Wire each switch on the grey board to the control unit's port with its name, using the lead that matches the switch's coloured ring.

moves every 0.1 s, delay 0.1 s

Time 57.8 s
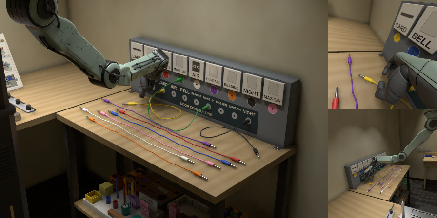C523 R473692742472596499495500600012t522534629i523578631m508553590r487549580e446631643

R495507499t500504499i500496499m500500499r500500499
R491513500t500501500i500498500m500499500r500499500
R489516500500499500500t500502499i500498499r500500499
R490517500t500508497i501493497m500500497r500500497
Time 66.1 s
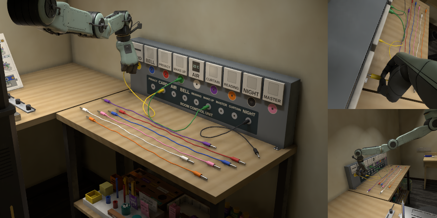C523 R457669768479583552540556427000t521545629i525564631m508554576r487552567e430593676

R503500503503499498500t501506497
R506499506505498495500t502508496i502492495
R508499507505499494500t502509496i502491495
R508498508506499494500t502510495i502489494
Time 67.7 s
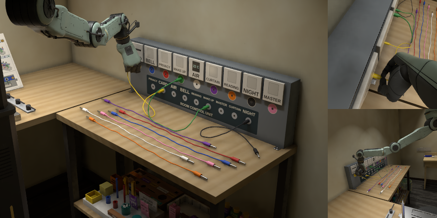C523 R461669772488578562549559436000t521546628i525564631m508554576r487552567e428606672

R492491490499498500500t501489502i498513500m500497510r500499509
R487485484498493499500t500488502i498515500m499499510r500499507
R484483482497487497500t500491501i499510501r500499506
R484488484495479495500t500497499
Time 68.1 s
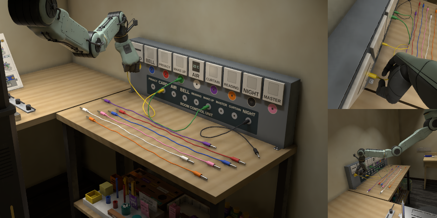C523 R459665768486579560553557437007t522537630i524575630m508551586r487550576e426612668

R487495486493473493500
R490498486493471491500
R491498486495471491500
R491498486496471490500
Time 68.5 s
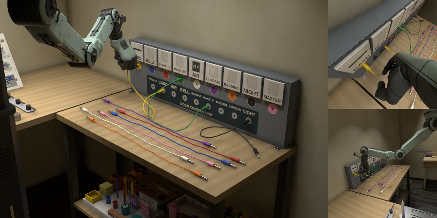C523 R452662761475585545578546458012t522534629i524579630m507552589r487548580e422621663

R491499486497472490500
R490502487498472490500
R491505487499471489500
R491511486501471490500
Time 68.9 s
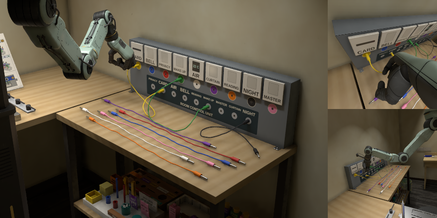C523 R448662754472591529595531494012t522534629i524579630m507552589r487548580e419630656

R490519486502471490500
R490531486503472490500
R490540487504472491500
R492546487505474492500
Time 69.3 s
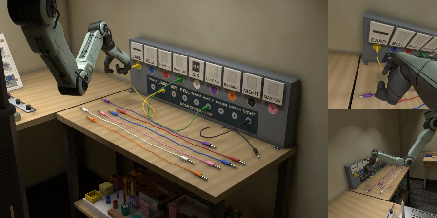C523 R444670748477595520592515537012t522534629i524579630m507552589r487548580e416642642

R493546488505477493500
R494537491505482495500
R497525494504488497500
R499514497502494499500
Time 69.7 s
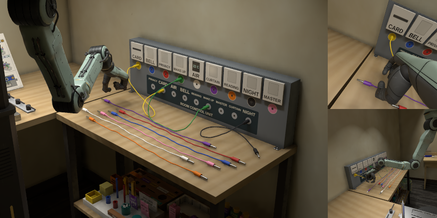C523 R440690743481596518572501569012t522534629i524579630m507552589r487548580e414652625

R499506499
hold
hold
hold
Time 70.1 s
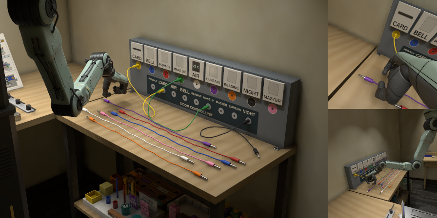C523 R440692742481596519570500571012t522534629i524579630m507552589r487548580e414652624

R498504502t500503500i500497500
R495510504t500502499i500498499
R492515506t501507497i501494497m500500497r500500497
R491517507501499500500t500501500i500498500m500500501r499500500
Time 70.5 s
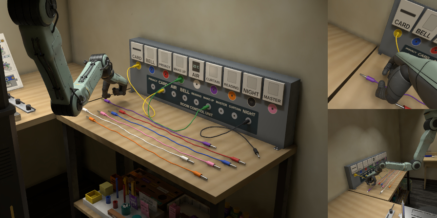C523 R438696744481596519570500571007t522538628i524576629m508552588r487548579e413652625

R494516505t500502499i500497499m501500500r500500499
R497514502t499497502i499501502m500501502r500500502
R499511501t500499500i500499500r500500501
R499510500t501506498i501494498m500500497r500500498
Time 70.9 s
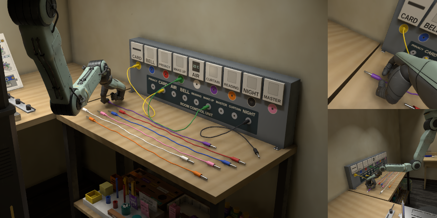C523 R436703745480596519570500572007t522538628i524574630m508553589r486548579e413652625

R500507500t500500501i500501501m500500501r500500501
R500506500m500500501r500500501
hold
hold
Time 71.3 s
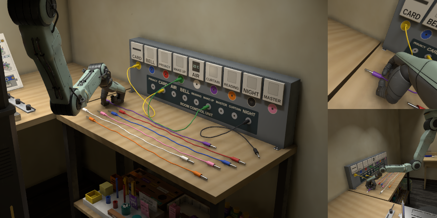C523 R436705745480596519570500572005t522539628i524574631m508552589r486548580e413652625

hold
Rt500503501i500496500
Rt500504500i501495500
Ri501495500
Rt499503500i500495500
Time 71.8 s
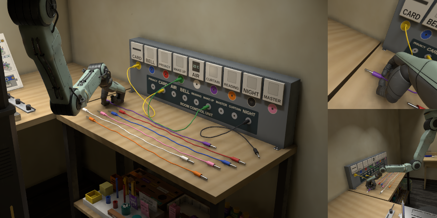C523 R436705745480596519570500572000t523542628i525570631m508552589r486548580e413652625

Ri500495500
Rt499502501i500495500
Rt500503501i501495500
Rt500501499i500498498
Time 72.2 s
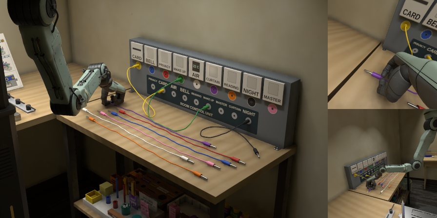C523 R436705745480596520570500572000t522544629i525566631m508552589r486548580e413652625

Rt501506497i501494496m500500497r500500497
Rt501510495i502490494m500500496r500500496
R500499500m500500496
R500496500m500500496r500500497
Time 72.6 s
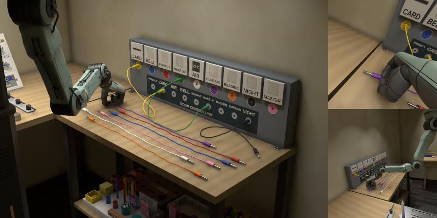C523 R436705745480596519570500572000t522545628i525564630m508553586r486548577e413652625

R500492500t501508497i501492496m500500496r500500497
R500489500t501504498i501495497m500500496r500500497
R500486500t501504499i501496498m500500496r500501497
R500483500m500500496r500501497
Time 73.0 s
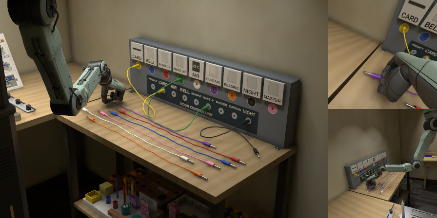C523 R436700745480596520570500572000t522545628i525564631m508553580r486549572e413652625

R500486500m500500497r500501497
R500493500m500501497r500501497
hold
hold
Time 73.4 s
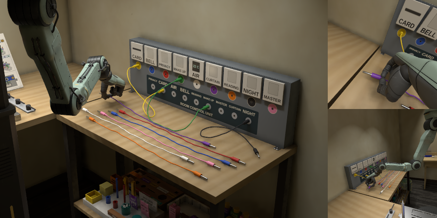C523 R436697745480596519570500572000t522545629i525565631m508553577r486550569e413652625

R497491490500503501500r500502499
R493480479500505500500
R488471469500507500500i501495497
R486465462499508500500t501506497i501493496
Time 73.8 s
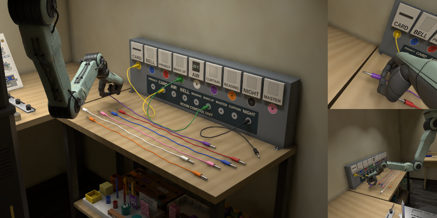C523 R434691739481596521573500568000t522545629i525565631m508554576r486552568e411653622

R486462458499509500500t501507496i501492496
R488462457499510500500t501508496i501491495
R493465454498512500500t501509496i502491495
R499468451498515500500t501510495i502490494
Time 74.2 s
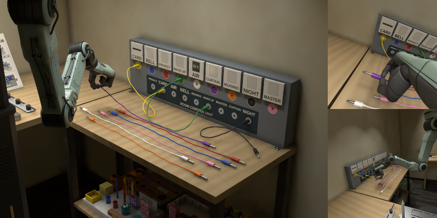C523 R429672718486596524584499554000t522545628i525564631m508554576r486552568e407658608

R508473449499518500500
R517478448499520500500
R526485450498522501500
R533492452498524501500
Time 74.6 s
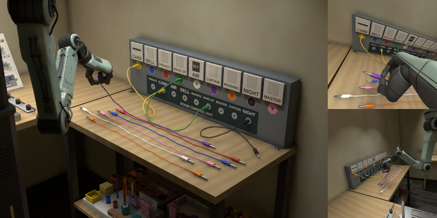C523 R434663699492596527595499531000t522546628i525564631m508554576r486552568e406660601

R538497454498524500500
R541499456498524500500
R541500457498524499500
R541501457499523498500
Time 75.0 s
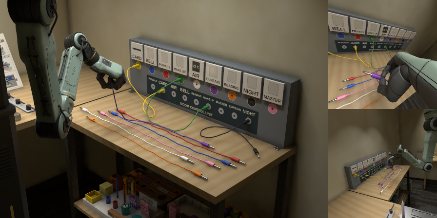C523 R451661679500596527600501496000t522546628i525564631m508554576r486552568e407660595

R541501456501522497500
R542501456502522496500
R543501459502522495500
R545501462501523496500
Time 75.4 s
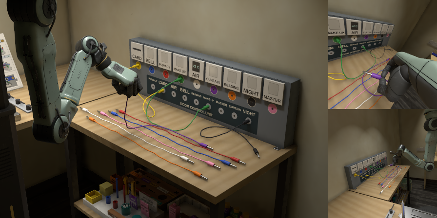C523 R472662659515595528592498460000t522546628i525564631m508554576r486552568e406661588

R549502470501523496500
R554503480501523497500
R557504495500522498500
R557504509500521499500
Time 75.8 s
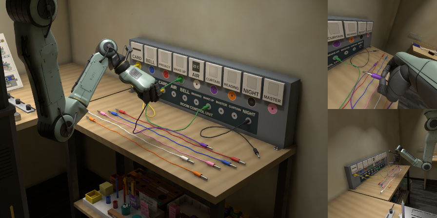C523 R495663650526594523574496432000t522546628i525564631m508554576r486552568e414660596

R554504520500518500500
R550504528500515501500
R545503530500513502500
R540502529501512502500
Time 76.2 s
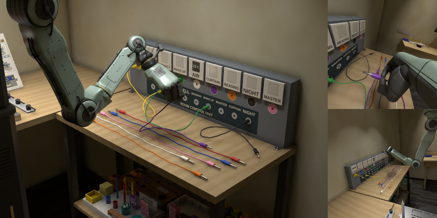C523 R515665659528594517558498418000t522546628i525564631m508554576r486552568e427655611

R536503528500512503500
R532504525499511504500
R529504522499509504500
R526504520500508503500
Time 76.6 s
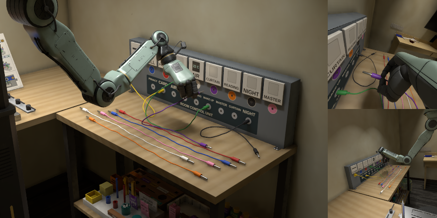C523 R531667671525596511541500409000t522546628i525564631m508554576r486552568e446640630

R521505517499506503500
R515505513499503502500
R508503508500501501500
R503501504
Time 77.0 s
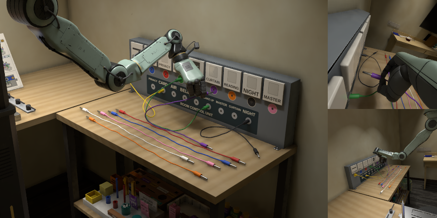C523 R538669677522597508535500406000t522546628i525564631m508554576r486552568e453631637

R501501501t501508496i501492496
Rt501505498i501495498r500500499
Rt501504498
hold
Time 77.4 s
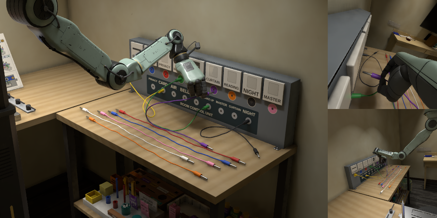C523 R538669677522597509536500407000t522545629i525564631m508554576r486552567e453631637

Rt501505498
R500499500500497500500
R502499502500488499500
R505499503500481499500
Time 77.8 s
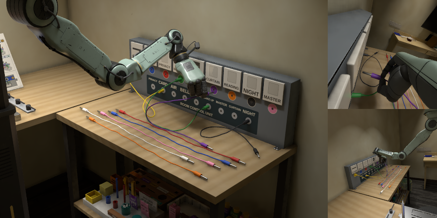C523 R539669678522597510543500410000t522545629i525564631m508554576r486552567e452633636

R506499505500483499500t501506497r500500501
R507499506500489499500t501507497i501493496
R507499507500495500500t501505498i501495497
R506500506501498500500
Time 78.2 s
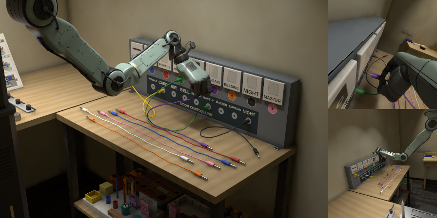C523 R541669680520597514559499419000t522545629i525564631m508554576r486552568e451635634

hold
hold
R500499500
hold
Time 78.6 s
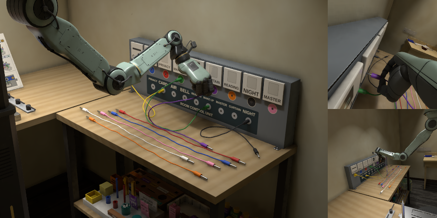C523 R542669681520597515559500420000t522545629i525564631m508554576r486552568e452634634

R501500501t501506497i501494496
R503500503t501508496i501492495
R506500506
R507500507
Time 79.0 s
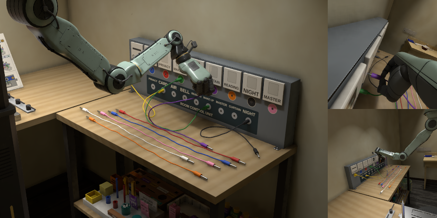C523 R543669683520597515559500419000t522545629i525564631m508554576r486552568e453633635

R508500507t502509496i502491495
R508500508t502511495i502490494
R508499509t503512494i503488493
R509499510t503514493i503486492
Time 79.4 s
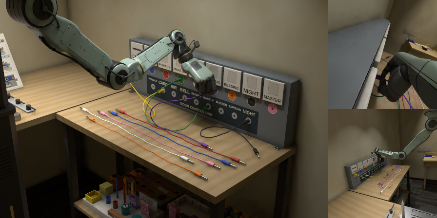C523 R546669685520597515559500419000t521546629i525564631m508554576r486552568e455630637

R509499510t503515492i503485491
Rt504516491i504484489
R505499506
Rt505515492
